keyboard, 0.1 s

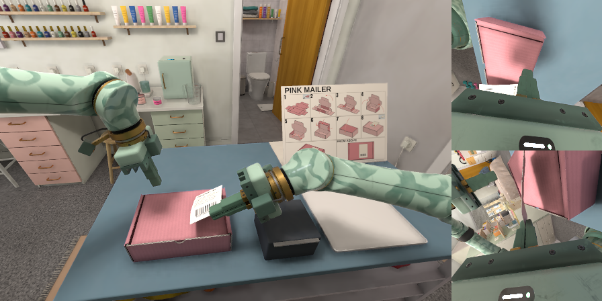R -19 324 258, -90 41 -14, 42 90 -7, 0. L -170 321 349, 18 98 2, -11 0 99, 0. Base. Head 0 35. Camera 1312, 0 56 83, 100 0 0

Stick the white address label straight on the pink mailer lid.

R> a7 f8 w1 k5 l1 x1
